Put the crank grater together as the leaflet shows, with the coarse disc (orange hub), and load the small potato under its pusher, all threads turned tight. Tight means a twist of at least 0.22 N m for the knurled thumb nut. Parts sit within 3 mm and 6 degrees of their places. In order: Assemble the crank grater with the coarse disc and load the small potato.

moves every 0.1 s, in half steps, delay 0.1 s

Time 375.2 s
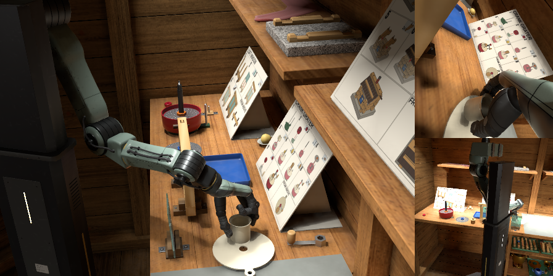C526 R512723564522594474576500565060t520513649i530592650m508592650r487548579e412669609

Rt500505500i500495500m500495500
Rt500505500i500495500m500495500
Ri500498500m500499500
Rt500513498i500495499m500495498r500501498
Rt501522497i499491498m499492497r500500496
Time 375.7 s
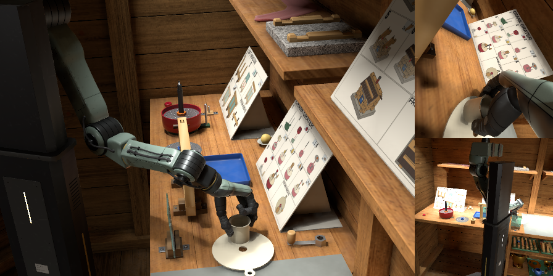C526 R512723564522594474576500565052t520516649i531587650m508587650r487548579e412669609

Rt501524496i499489498m499490497
R498492501t501525495i499486497m500487496r500500497
R498480501r500500497
R500464500r500500497
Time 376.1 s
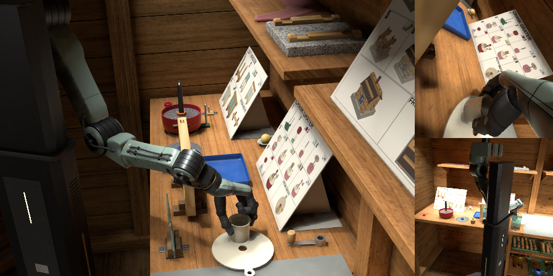C526 R512722564522594474576500565049t520519649i531587650m508587650r487549575e412669609

R500454500r500501497
R500456500r500501497
R500468500
R500482500t502525496r500501497
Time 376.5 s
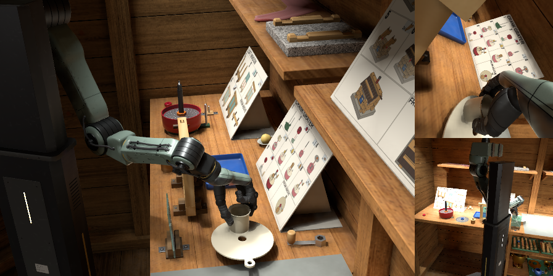C526 R512712564522594474576500565049t520519649i532586650m509586650r487549571e413668609

hold
hold
Rm499488497r500502498
R501496504500498500500
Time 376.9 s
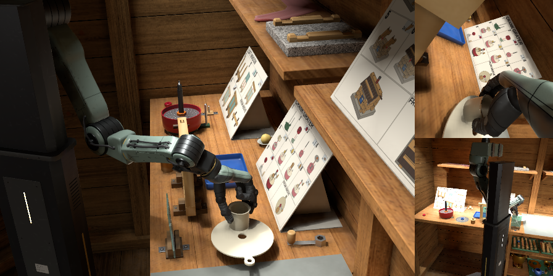C526 R512712564522594474576500565049t520518649i531586650m509586650r487551568e413668609

R504480522500488500500
R506460545499476498500
R504444571499468498500
R501438593499464498500
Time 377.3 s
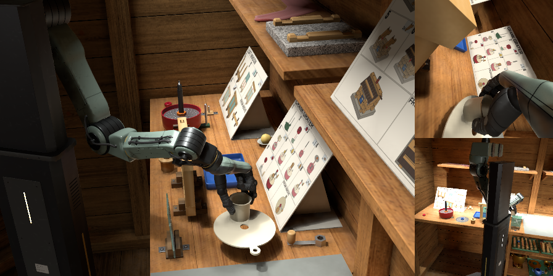C526 R513706571526594477567500574049t520518649i531586650m508586650r487552567e414668609

R494440608499464498500
R487448613502468499500
R484454615502470499500
R480458616502472499500
